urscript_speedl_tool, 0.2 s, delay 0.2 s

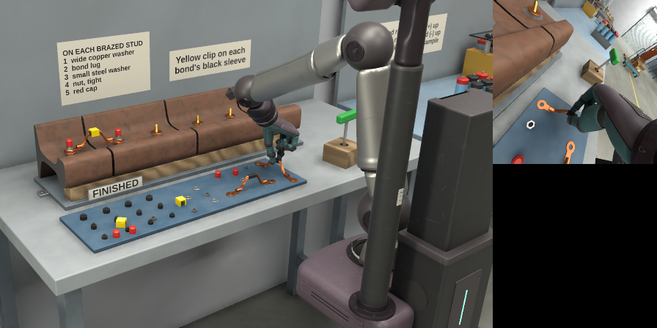R 107 688 1567, 0 100 0, 77 0 64, 0, tips 15 37 125, 16 57 126, 6 44 70, -10 40 62, -21 39 56. Base. Camera 1539, 2 41 91, 100 -4 0

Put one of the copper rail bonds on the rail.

speedl(in_tool([0.003, 0.001, -0.023, 0.00, 0.00, 0.00]), a=5)
rq_move(254)
set_thumb([0.000, 0.000, 0.000])
set_index([0.000, 0.000, 0.000])
set_middle([0.000, 0.000, 0.000])
set_ring([0.000, 0.000, 0.000])
set_little([0.000, 0.000, 0.000])
set_base([0.000, 0.000, 0.00])
